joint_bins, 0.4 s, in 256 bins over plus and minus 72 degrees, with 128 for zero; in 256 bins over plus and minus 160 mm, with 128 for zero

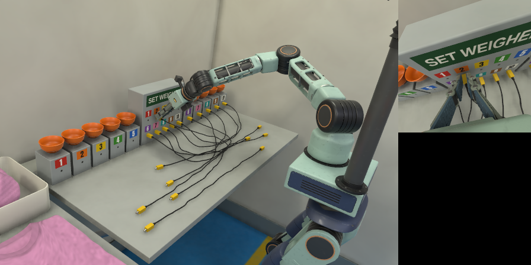R joints 42 74 74 102 -122 53 78, 718 48 955, 69 0 -72, -1 -100 -1, 13. Torso joints 390. Camera -142 1078 1518, 49 -76 -42, -81 -58 11

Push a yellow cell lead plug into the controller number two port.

129 127 128 130 127 129 130 0 128
